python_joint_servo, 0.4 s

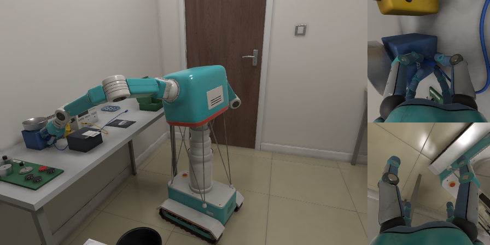R joints -11 43 -39 129 19 -86 -41, 177 -273 489, 0 0 -100, 0 100 0, 126, tips 0 -73 123, 72 0 123, 0 72 123, -72 0 123. L joints 108 120 -128 91 115 -19 32, 438 711 812, 71 15 -68, -34 -78 -52, 32, tips 0 24 124, 23 0 123, 0 -21 122, -25 0 123. Torso joints 266. Base. Camera -729 1184 1277, 55 -76 -36, -82 -57 -4
right.servo_j([-0.186, 0.750, -0.675, 2.256, 0.335, -1.508, -0.720])
right.gripper.move(0.126)
right.move_thumb(0.000, -0.073, 0.123)
right.move_index(0.072, 0.000, 0.123)
right.move_middle(0.000, 0.072, 0.123)
right.move_ring(-0.072, 0.000, 0.123)
left.servo_j([1.878, 2.091, -2.243, 1.592, 2.004, -0.330, 0.565])
left.gripper.move(0.032)
left.move_thumb(0.000, 0.024, 0.124)
left.move_index(0.023, 0.000, 0.123)
left.move_middle(0.000, -0.021, 0.122)
left.move_ring(-0.025, 0.000, 0.123)
torso.move(0.266)
base.move(0.000, 0.000, 0.000)

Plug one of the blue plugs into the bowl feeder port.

right.servo_j([-0.186, 0.750, -0.675, 2.257, 0.335, -1.509, -0.719])
left.servo_j([1.781, 2.133, -2.081, 1.626, 1.964, -0.394, 0.606])
left.gripper.move(0.041)
left.move_thumb(0.000, 0.024, 0.123)
left.move_index(0.027, 0.000, 0.124)
left.move_middle(0.000, -0.031, 0.125)
left.move_ring(-0.024, 0.000, 0.123)
